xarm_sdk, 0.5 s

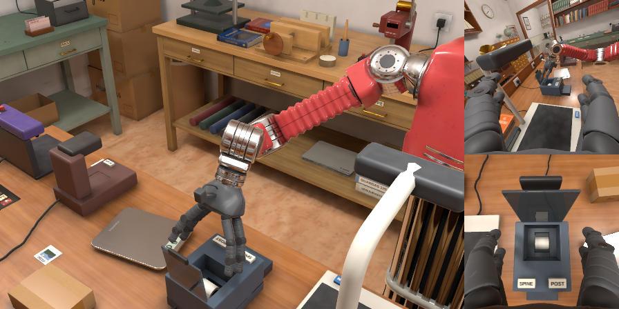R 618 -352 167, 51 0 -86, 0 -100 0, 126, tips 18 -74 147, 18 75 147, -18 75 147, -18 -74 147. L 418 66 395, 40 -91 -12, -88 -35 -31, 126, tips 18 74 147, 18 -74 147, -18 -74 147, -18 74 147. Camera 1110 111 835, -66 -52 -54, -62 78 -1
right.set_servo_cartesian([617.8, -351.9, 167.3, 179.9, -30.6, 0.0])
right.set_gripper_position(850)
right.move_thumb(18.4, -74.0, 146.7)
right.move_index(18.4, 74.5, 146.9)
right.move_middle(-18.4, 74.5, 146.6)
right.move_ring(-18.4, -74.2, 146.7)
left.set_servo_cartesian([418.0, 65.9, 395.2, -111.1, -70.6, -136.0])
left.set_gripper_position(850)
left.move_thumb(18.4, 74.0, 146.6)
left.move_index(18.4, -74.1, 146.5)
left.move_middle(-18.4, -74.1, 146.5)
left.move_ring(-18.4, 74.1, 146.5)

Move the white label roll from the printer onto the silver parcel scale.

right.set_servo_cartesian([618.1, -351.6, 159.5, 180.1, -30.1, -0.1])
right.move_thumb(18.4, -73.9, 146.7)
right.move_index(18.4, 74.3, 147.0)
right.move_middle(-18.4, 74.3, 146.8)
right.move_ring(-18.4, -73.1, 146.6)
left.set_servo_cartesian([418.0, 65.8, 395.3, -111.0, -70.5, -136.1])
